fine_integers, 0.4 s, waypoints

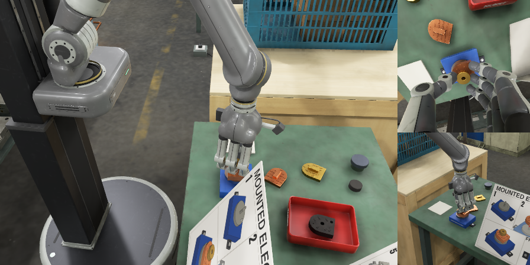R 534 -164 911, -1 -4 -100, -28 -96 5, 26, tips 0 -26 176, 30 19 177, 0 23 178, -30 18 176. Base. Camera 535 -818 1586, -12 74 -66, 99 14 -2
53444,-16351,91092,30653,-4324,-95,2604,0,-2602,17616,3034,1907,17684,0,2332,17824,-3034,1755,17612,0,0,0

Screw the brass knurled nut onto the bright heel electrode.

53320,-16481,90981,25604,-17587,-379,1131,0,-1490,17313,3034,1978,17685,0,1499,17591,-3034,1745,17617,8,0,-1
